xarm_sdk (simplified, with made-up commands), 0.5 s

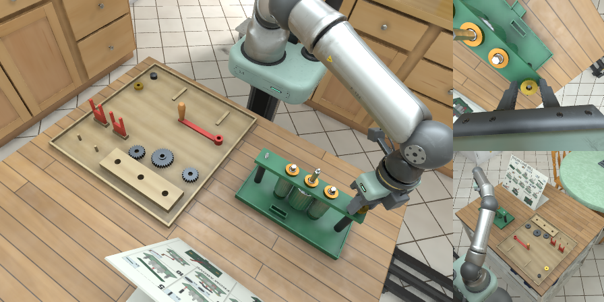R 491 475 148, 0 0 -100, -76 65 0, 38. Base. Camera 924 331 718, -54 -25 -81, -54 84 10
arm.set_servo_cartesian([490.6, 475.0, 147.6, -179.9, 0.1, -130.3])
arm.set_gripper_position(296)
base.move(0.0, 0.0, 0.0)

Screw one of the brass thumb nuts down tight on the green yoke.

arm.set_servo_cartesian([489.9, 475.6, 147.4, -179.9, 0.1, -130.4])
arm.set_gripper_position(2)
